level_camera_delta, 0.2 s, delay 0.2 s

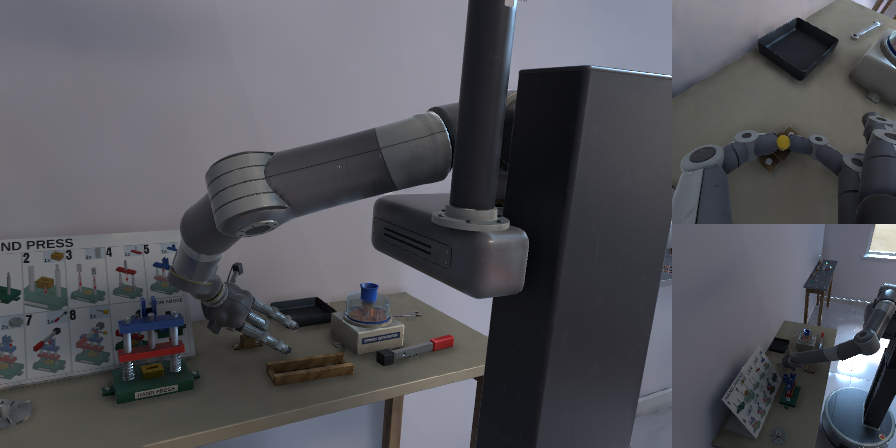R -182 517 1184, 32 71 63, 91 -5 -40, 9, tips 0 -19 157, 30 107 170, 0 14 159, -30 110 169. Base. Camera 558, 1 20 98, 100 -5 0

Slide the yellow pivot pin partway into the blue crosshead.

R500498500500500500491t500508496i500501499m500486493r500489507 B500500500
